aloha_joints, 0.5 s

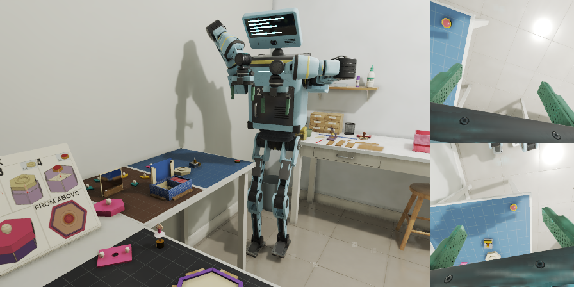R joints 158 19 -134 130 -45 51 -109, 279 -111 348, 0 0 -100, 0 100 0, 110. L joints 105 33 -91 106 -83 91 -107, 414 123 302, 0 0 -100, 0 100 0, 110. Torso joints 519. Base. Camera 1755 540 493, -84 -47 -25, -49 87 -1
[1.829, 0.578, -1.592, 1.849, -1.445, 1.590, -1.870, 1.00, 2.764, 0.334, -2.336, 2.272, -0.777, 0.889, -1.910, 1.00, 0.519, 0.000, 0.000, 0.000]

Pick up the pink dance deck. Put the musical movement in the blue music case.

[1.829, 0.577, -1.592, 1.851, -1.445, 1.591, -1.869, 1.00, 2.765, 0.334, -2.336, 2.275, -0.777, 0.888, -1.909, 1.00, 0.519, 0.050, 0.081, 0.176]
